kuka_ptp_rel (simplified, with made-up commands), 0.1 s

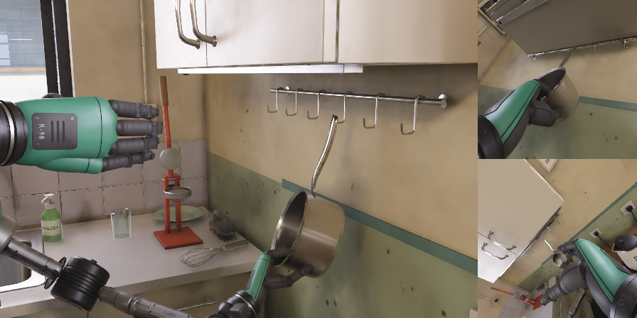R joints 46 57 42 136 -81 91 -70, 283 -246 1422, 36 93 -8, 93 -36 -4, 96, tips 15 -12 123, 21 106 124, 4 106 125, -13 107 122, -28 104 102. L joints 56 -3 -65 55 -79 -71 150, 690 -45 1083, 99 -17 1, -10 -61 -79, 0, tips 15 -42 123, 22 -58 124, 5 -53 123, -12 -51 120, -27 -63 108. Torso joints 284. Camera 211 -820 1473, 39 90 -18, 92 -40 -1

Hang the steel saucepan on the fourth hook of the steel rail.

L: PTP_REL {A1 -0.01, A2 -0.11, A3 -0.07, A4 -0.34, A5 -0.10, A6 -0.04, A7 0.28}
